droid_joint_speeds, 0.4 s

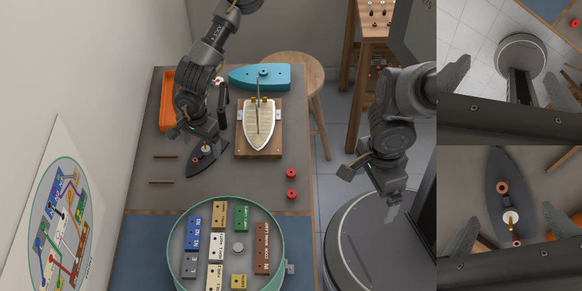R joints 88 14 -127 61 -55 15 -78, 624 -225 809, 0 0 -100, 66 -75 0, 93. L joints 140 19 -138 144 -39 10 -161, 347 201 1052, 0 0 -100, 0 -100 0, 110. Torso joints 762. Base. Camera 712 675 1930, -9 -62 -78, -96 27 -10

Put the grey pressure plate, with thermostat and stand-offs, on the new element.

[-0.16, -0.03, 0.08, -0.18, -0.01, -0.05, -0.12, 0.15, 0.02, 0.00, 0.00, 0.00, 0.00, 0.02, 0.00, 0.00, -0.005, 0.000, 0.000, 0.000]
